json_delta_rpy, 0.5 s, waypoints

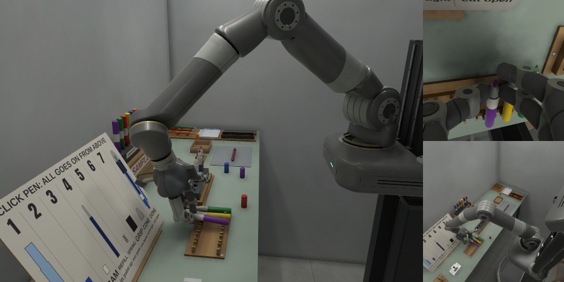R 544 185 50, -28 -25 -93, 0 -97 26, 8, tips 0 -16 175, 30 12 176, 0 16 178, -30 122 159. Base. Camera 365 950 522, 15 -94 -32, -99 -15 -1

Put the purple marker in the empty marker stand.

{"arm": {"position": {"x": -3.0, "y": -19.8, "z": 57.6}, "rotation": {"roll": 13.3, "pitch": -10.0, "yaw": 14.6}, "grip": 0.00, "thumb": {"thumb_x": 0.0, "thumb_y": 14.1, "thumb_z": -5.9}, "index": {"index_x": 0.0, "index_y": -8.7, "index_z": -3.2}, "middle": {"middle_x": 0.0, "middle_y": -15.0, "middle_z": -6.1}, "ring": {"ring_x": 0.0, "ring_y": -15.1, "ring_z": 10.4}}}
